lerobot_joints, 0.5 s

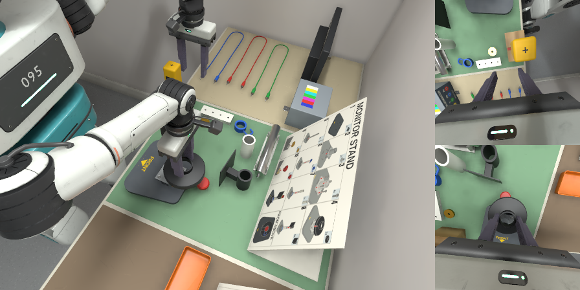R joints 104 -2 -108 83 -73 74 -95, 416 73 119, 0 0 -100, -8 -100 0, 48. L joints 112 89 -101 127 97 -98 -55, 320 380 178, 0 0 -100, -100 6 0, 60. Torso joints 362. Base. Camera 607 -271 770, -16 55 -82, 94 33 4
{"right_j1.pos": 104.2, "right_j2.pos": -2.2, "right_j3.pos": -107.9, "right_j4.pos": 83.3, "right_j5.pos": -73.0, "right_j6.pos": 74.1, "right_j7.pos": -94.8, "right_grip.pos": 37, "left_j1.pos": 111.6, "left_j2.pos": 88.7, "left_j3.pos": -100.8, "left_j4.pos": 126.9, "left_j5.pos": 97.1, "left_j6.pos": -98.2, "left_j7.pos": -54.9, "left_grip.pos": 47, "t1.pos": 362.0, "forward.pos": 0.0, "left.pos": 0.0, "turn_left.pos": 0.0}

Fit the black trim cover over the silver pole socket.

{"right_j1.pos": 104.4, "right_j2.pos": -3.3, "right_j3.pos": -108.6, "right_j4.pos": 92.4, "right_j5.pos": -75.6, "right_j6.pos": 70.6, "right_j7.pos": -84.8, "right_grip.pos": 30, "left_j1.pos": 111.6, "left_j2.pos": 88.7, "left_j3.pos": -100.8, "left_j4.pos": 126.9, "left_j5.pos": 97.1, "left_j6.pos": -98.2, "left_j7.pos": -55.0, "left_grip.pos": 47, "t1.pos": 362.0, "forward.pos": 0.0, "left.pos": 0.0, "turn_left.pos": 0.0}
